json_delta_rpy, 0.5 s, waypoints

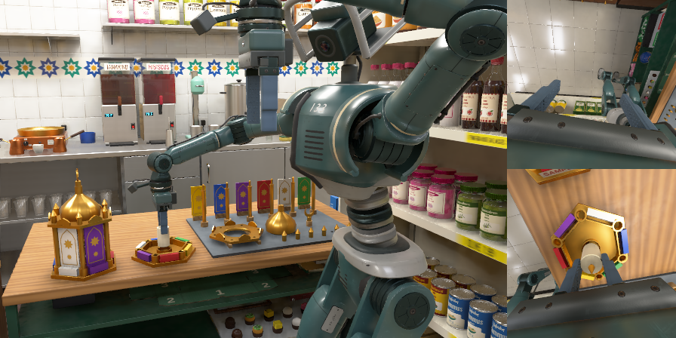R 479 -378 91, -1 0 -100, 17 -99 0, 36. L 305 359 484, 0 0 -100, 0 -100 0, 110. Base. Camera 429 1016 538, -17 -97 -19, -99 17 -1

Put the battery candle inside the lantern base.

{"right": {"position": {"x": -0.1, "y": -0.2, "z": -16.6}, "rotation": {"roll": 0.0, "pitch": -0.1, "yaw": 0.1}, "grip": 0.24}}
